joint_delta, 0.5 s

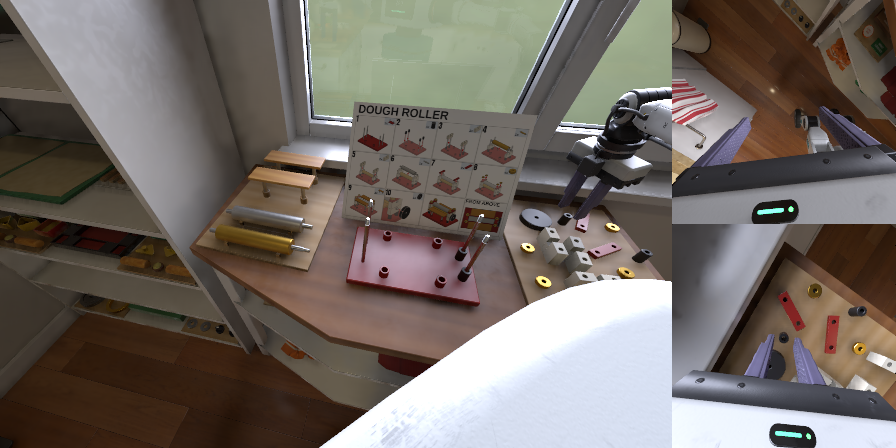R joints 77 88 -85 44 -93 80 -115, 265 -813 926, -6 -16 -99, -95 30 1, 36. L joints 138 73 -124 119 108 -95 51, 360 340 1063, 0 0 -100, 13 -99 0, 128. Torso joints 391. Head -30 45. Camera 141 -41 1362, 61 -35 -71, -50 -87 0

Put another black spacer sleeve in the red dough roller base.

R464486480476539457492500 E501500
